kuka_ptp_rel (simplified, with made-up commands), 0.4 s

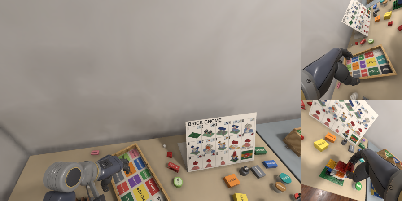R joints 76 35 33 57 19 -95 -98, 174 -638 146, 1 3 -100, 100 -7 1, 27, tips 15 25 124, 23 66 126, 6 67 125, -10 43 56, -22 42 50. L joints -62 -2 52 122 25 -91 -35, 361 78 265, 0 0 -100, -63 78 0, 75, tips 15 -2 124, 24 -92 125, 6 -92 125, -10 -41 66, -21 -40 59. Torso joints 742. Base. Camera 115 -15 853, 75 -12 -65, -15 -99 0

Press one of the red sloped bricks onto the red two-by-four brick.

R: PTP_REL {A1 0.18, A2 -0.08, A3 0.01, A4 -1.01, A5 -0.03, A6 0.85, A7 -0.34}
R: GRIP(11.5)
L: GRIP(74.9)
